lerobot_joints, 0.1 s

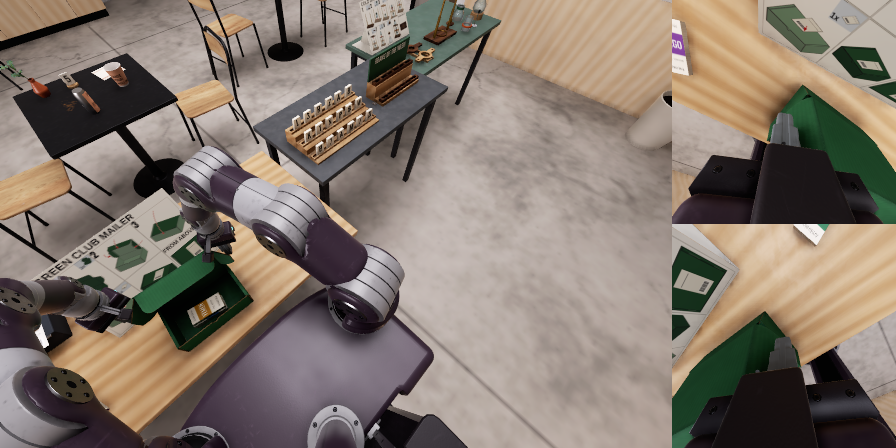R joints -15 61 16 74 -1 29 43, 511 -72 954, -1 -1 -100, -47 -88 1, 0. L joints 7 56 26 67 0 31 14, 524 245 958, 0 0 -100, 37 -93 0, 0. Torso joints 895. Base. Camera -7 -47 1755, 36 -37 -86, -71 -71 0
{"right_j1.pos": -14.6, "right_j2.pos": 60.7, "right_j3.pos": 16.1, "right_j4.pos": 74.0, "right_j5.pos": -0.5, "right_j6.pos": 29.4, "right_j7.pos": 43.3, "right_grip.pos": 0, "left_j1.pos": 7.0, "left_j2.pos": 55.8, "left_j3.pos": 25.8, "left_j4.pos": 66.9, "left_j5.pos": 0.4, "left_j6.pos": 31.4, "left_j7.pos": 14.5, "left_grip.pos": 0, "t1.pos": 894.5, "forward.pos": 0.0, "left.pos": 0.0, "turn_left.pos": 0.0}

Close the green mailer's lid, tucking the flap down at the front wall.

{"right_j1.pos": -16.0, "right_j2.pos": 60.1, "right_j3.pos": 16.6, "right_j4.pos": 75.0, "right_j5.pos": -0.4, "right_j6.pos": 28.5, "right_j7.pos": 44.5, "right_grip.pos": 0, "left_j1.pos": 6.0, "left_j2.pos": 54.2, "left_j3.pos": 27.1, "left_j4.pos": 69.0, "left_j5.pos": 0.6, "left_j6.pos": 29.7, "left_j7.pos": 15.4, "left_grip.pos": 0, "t1.pos": 894.5, "forward.pos": 0.0, "left.pos": 0.0, "turn_left.pos": 0.0}
